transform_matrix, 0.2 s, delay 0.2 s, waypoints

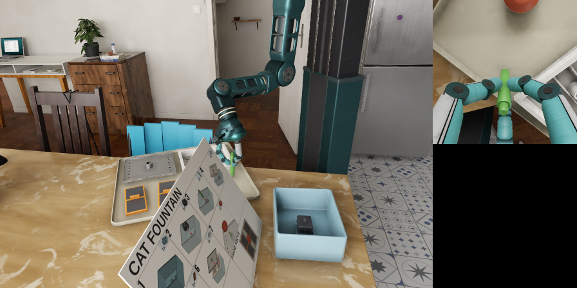R 344 147 70, 0 0 -100, 21 -98 0, 9, tips 0 -13 152, 10 6 151, -11 7 152. Base. Camera 614 988 592, -22 -86 -46, -96 28 -6
matrix: 0.978 0.206 -0.001 0.344 0.206 -0.978 0.002 0.147 -0.001 -0.003 -1.000 0.070; gripper: 0.009; thumb: 0.000 -0.013 0.152; index: 0.010 0.006 0.151; middle: -0.011 0.007 0.152
base: 0.000 0.000 0.000

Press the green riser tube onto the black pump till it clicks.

matrix: 0.979 0.206 -0.002 0.328 0.206 -0.979 0.002 0.214 -0.002 -0.003 -1.000 0.111; gripper: 0.032; thumb: 0.000 0.016 0.131; index: -0.025 -0.014 0.119; middle: 0.024 -0.014 0.119
